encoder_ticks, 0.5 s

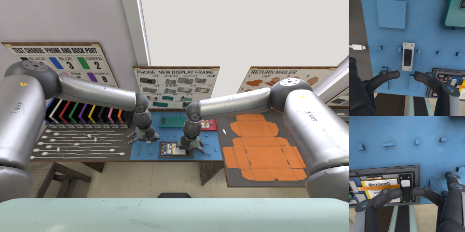R joints 79 21 -114 102 -64 -16 -99, 418 -76 13, 0 0 -100, 0 -100 0, 16, tips 0 -18 127, 23 86 141, 0 16 129, -23 85 141. L joints 89 24 -125 101 -58 -8 -105, 460 149 26, 0 5 -100, 0 -100 -5, 26, tips 0 23 129, 23 -102 129, 0 -21 131, -23 -103 129. Torso joints 810. Base. Head 0 54. Camera 127 0 725, 59 0 -81, 0 -100 0
2948,2282,747,3212,1319,1869,917,16,0,-18,127,23,86,141,0,16,129,-23,85,141,3063,2325,623,3201,1391,1953,854,26,0,23,129,23,-102,129,0,-21,131,-23,-103,129,810,0,0,2048,2048,2661

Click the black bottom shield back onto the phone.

2948,2281,748,3215,1316,1868,922,1,0,-17,128,23,85,141,0,11,129,-23,85,141,3064,2326,623,3203,1391,1953,855,26,0,23,129,23,-102,129,0,-21,131,-23,-103,129,810,0,0,2048,2050,2661
